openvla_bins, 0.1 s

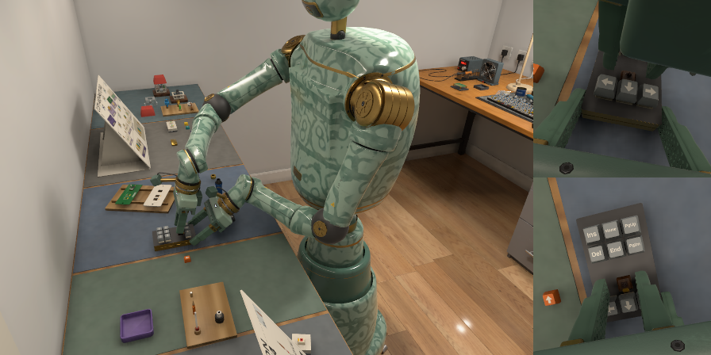R -252 138 1182, -25 87 41, -30 -48 82, 28. L -218 162 1209, -78 62 7, -30 -48 82, 72. Base. Camera 1567, 0 -86 -50

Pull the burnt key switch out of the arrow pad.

128 131 130 128 128 128 65 128 128 128 128 128 128 143 128 128 128
